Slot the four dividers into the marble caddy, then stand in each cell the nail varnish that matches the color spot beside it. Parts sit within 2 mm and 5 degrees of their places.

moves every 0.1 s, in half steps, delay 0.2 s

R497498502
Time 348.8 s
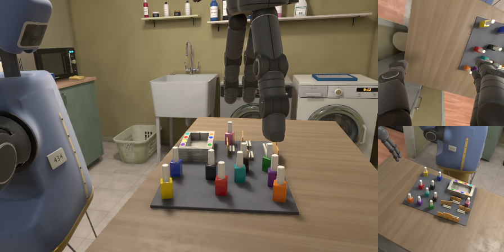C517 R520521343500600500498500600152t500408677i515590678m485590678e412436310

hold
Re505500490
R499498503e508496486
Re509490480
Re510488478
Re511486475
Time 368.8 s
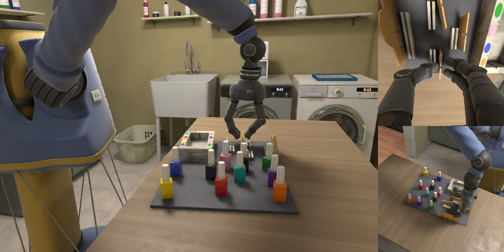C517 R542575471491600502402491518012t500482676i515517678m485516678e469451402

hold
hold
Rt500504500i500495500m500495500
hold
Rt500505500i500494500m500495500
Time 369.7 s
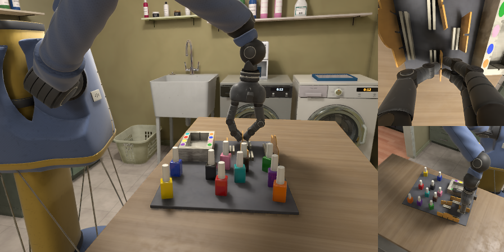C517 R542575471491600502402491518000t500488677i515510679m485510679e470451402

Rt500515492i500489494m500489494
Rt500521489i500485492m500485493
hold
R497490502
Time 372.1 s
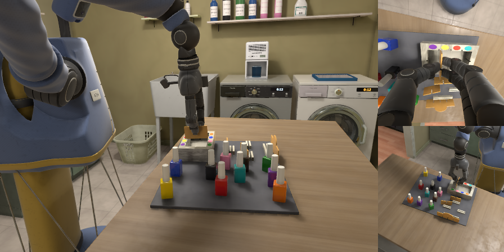C517 R503563454507599509514490599000t500489675i515508677m485509677e423460367

hold
hold
R498502501499500498500
R499506498501500497500
R499504498
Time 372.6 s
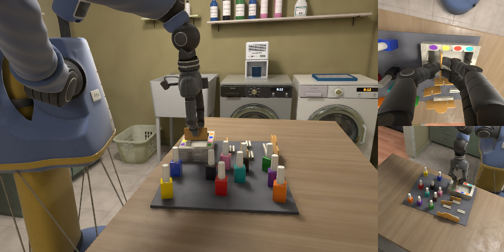C517 R503563454507599508514491599000t500489675i515508677m485509677e423459368

R499502498
R498502501
R498502504
R496500505
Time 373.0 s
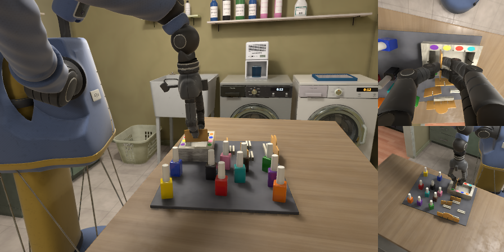C517 R503565453508599509514490598000t500489675i515508677m485509677e423461367

R495500503
R498500501499500503500
R500500500500500507500
R503500501501500509500
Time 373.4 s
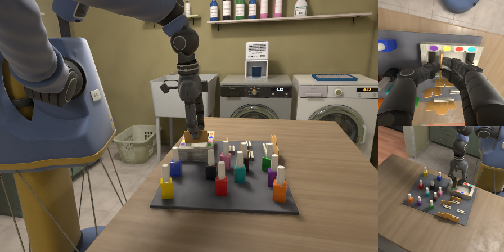C517 R502566453508599509514490598000t500489675i515508677m485509677e423461367

R504500502501500509500
hold
hold
R497498502
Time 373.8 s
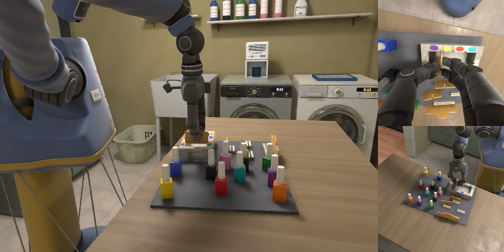C517 R503566453502600509515491598000t500489675i515508677m485509677e426459369

hold
R497496502501500497500
R497490502500500493500
R495484503497500488500
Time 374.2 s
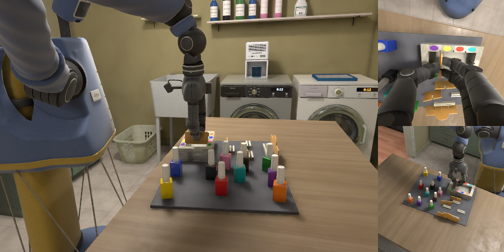C517 R503566453502600509515491598000t500489675i515508677m485509677e426460368

R495490503498500489500
R497498502
R497504502
hold
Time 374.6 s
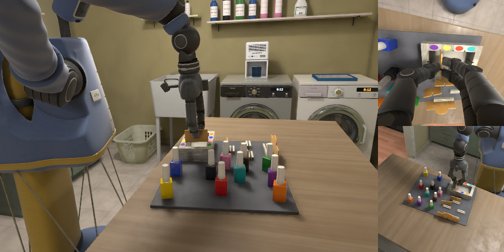C517 R503565453508599509514490599000t500489675i515508677m485509677e423461367

R497500502500500504500
R498500501500500507500
R501500502501500509500
R504500502501500509500
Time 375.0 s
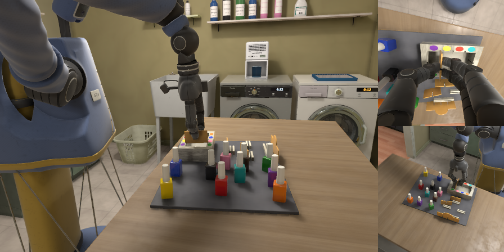C517 R503566453506599509514490598000t500489675i515508677m485509677e424460367

R501500502
hold
hold
hold
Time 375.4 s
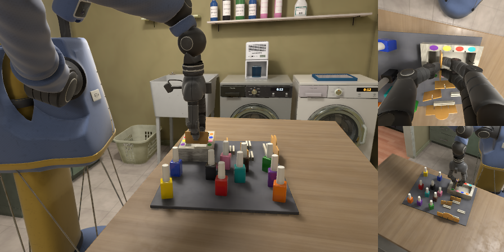C517 R503566453502600509515491598000t500489675i515508677m485509677e426459369

R497490502499500494500
R495484503499500487500
R495488503498500489500
R497498502
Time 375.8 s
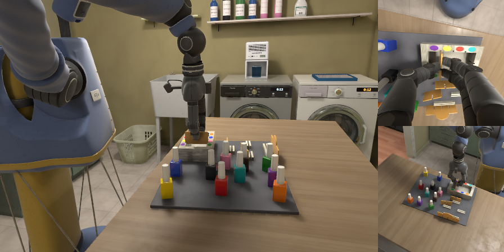C517 R503565453504600509515491598000t500489675i515508677m485509677e423460367

R498504504
R495502503
R496500500501500502500
R498500501501500506500
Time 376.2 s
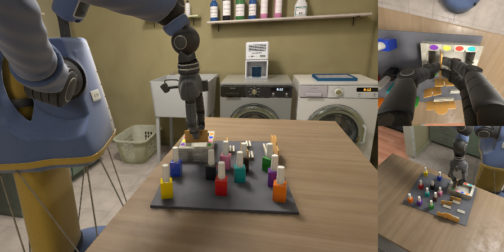C517 R503566453507599508514491599000t500489675i515508677m485509677e423460367

R501502502501500509500
R504500502501500509500
hold
hold
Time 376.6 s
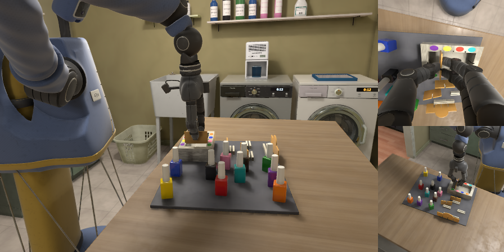C517 R503566453503600509515490598000t500489675i515508677m485509677e425459369

hold
R497488502499500494500
R495480503497500488500
R495480503498500489500
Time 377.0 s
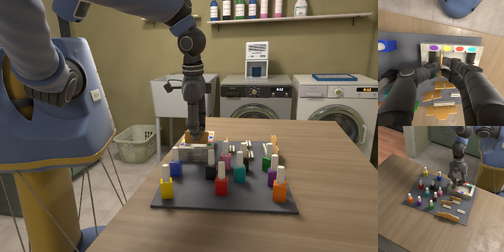C517 R503566453502600509515490598000t500489675i515508677m485509677e425459368

R497488502
hold
hold
R497498502
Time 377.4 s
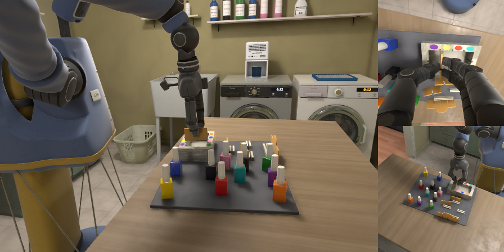C517 R503563453508599509514490599000t500489675i515508677m485509677e422459367

R497498502
hold
hold
R498504501499502498500
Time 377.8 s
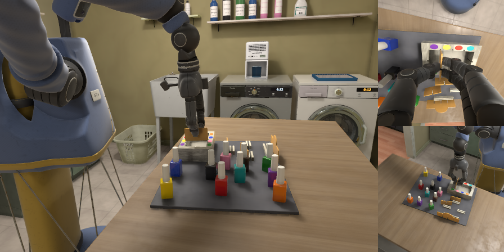C517 R503564453508599509514490599000t500489675i515508677m485509677e422459367

R497508502498502497500
R498510501e505516492
R499506503i500486494m500485493e505516492
R497504502
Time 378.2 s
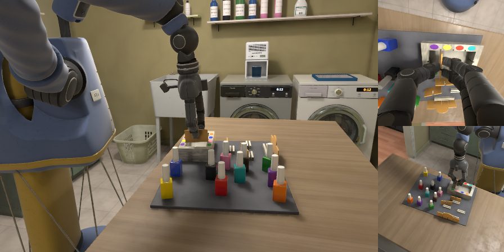C517 R503565453509599508515491598000t500489675i515508677m485509677e423460367

R492500502500500500500
R493500504500500504500
R498502504501500509500
R504502502501500509500
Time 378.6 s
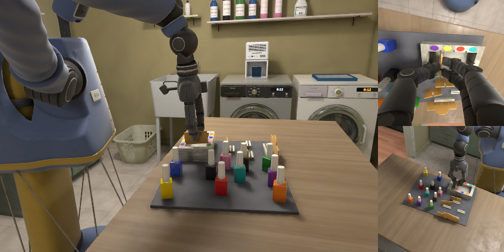C517 R502566453508599508515491598000t500489675i515509678m485509677e423461367

R504500500500500507500
R501498502500500504500
hold
R498498501
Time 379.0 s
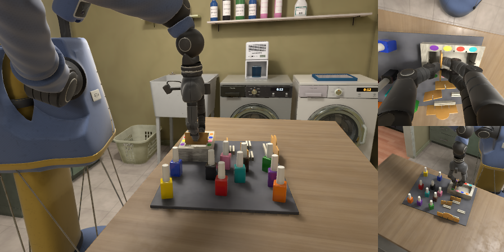C517 R503567453502600508515491598000t500489675i515509677m485508677e426459369

hold
R498498501
R499504503501500497500
R499512503
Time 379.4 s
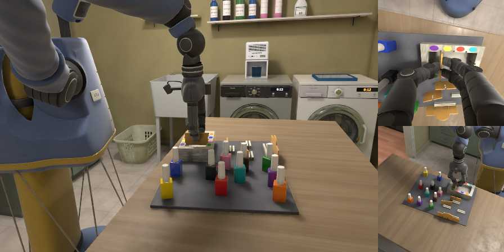C517 R503567453502600509515491598000t500489675i515509677m485509677e426459369

R500520500
R500524500502498499500
R499522503
R499514503
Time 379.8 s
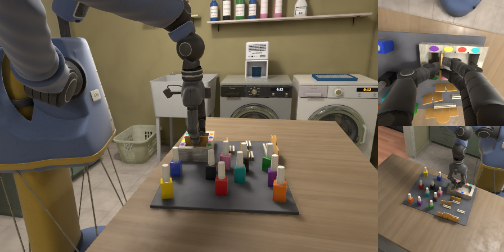C517 R503571453503600509515490598000t500489675i515508677m485509677e427462367

hold
hold
Rt500510496i500493497m500492497
R498502501t500501500i500499500m500499500
Rt500498500i500501500m500501500
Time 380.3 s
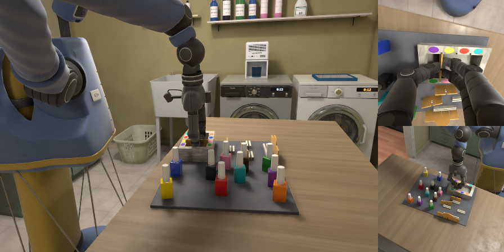C517 R503573453503599510514490598000t500489675i515509677m485509677e427462367

Rt500497500i500503500m500503500
Rt500496500i500504500m500504500
hold
Ri500504500m500504500
hold
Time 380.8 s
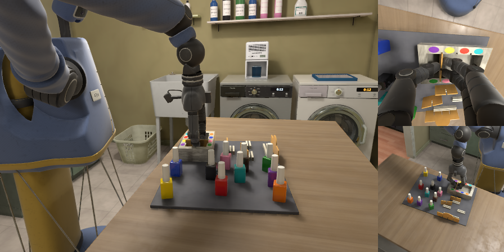C517 R503573453503599510515490598004t500485676i515512678m485512678e427463367

R497492502
R497480502
R501468502500502500500t500499500i500501500
R504460502500506500500m500501500
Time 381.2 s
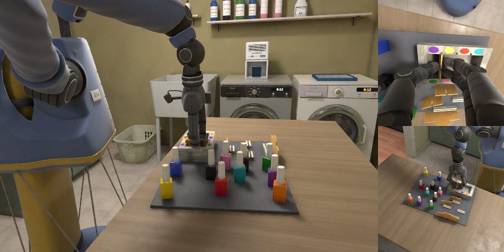C517 R503573453504599510514490598008t500484676i515515678m485515678e427462367

R513462499498518501500t500498501e499494503
R529470494498534501500e508496505
R544482488499550503500
R553486487501560502500
